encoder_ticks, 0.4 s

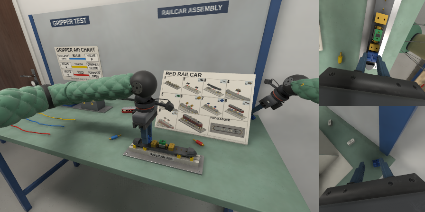R joints 84 44 -88 72 -70 56 -40, 1014 -285 58, 30 53 -79, 87 -50 0, 43. L joints 74 43 -75 133 84 -101 4, 547 99 73, 0 0 -100, -99 -12 0, 28. Torso joints 630. Base. Camera 156 -158 405, 81 42 -40, 45 -89 -3
3009,2552,1047,2867,1254,2681,1588,43,2892,2542,1200,3559,3002,897,2095,28,630,0,0,2048

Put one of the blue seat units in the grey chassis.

3009,2552,1047,2867,1254,2681,1588,43,2884,2544,1195,3559,2991,901,2092,18,630,0,0,2048
